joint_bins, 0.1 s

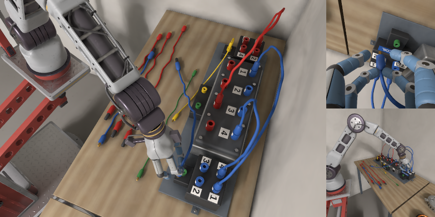R joints 96 31 92 7 31 -137, 240 -698 166, 1 -44 -90, 82 53 -24, 33, tips 18 -24 147, 18 24 147, -18 10 144, -18 -10 144. Torso joints 361. Base. Camera 30 -827 852, 41 34 -85, 64 -77 1

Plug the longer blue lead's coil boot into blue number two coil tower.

128 132 121 135 132 136 66 128 128 128 128 128 128 128 128 128 128 128 128 128 128 128 128
